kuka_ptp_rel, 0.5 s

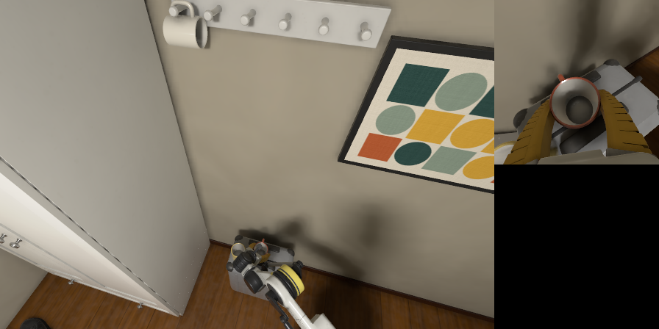R joints -9 83 158 -39 82 -100, 684 -56 587, 24 -60 -77, -92 -38 1, 75. Torso joints 62. Camera 271 281 2002, 55 -32 -77, -49 -87 1

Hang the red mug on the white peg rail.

PTP_REL {A1 0.00, A2 0.52, A3 0.06, A4 0.00, A5 -0.01, A6 0.00}
GRIP(63.9)
SET_torso({t1 20.2})
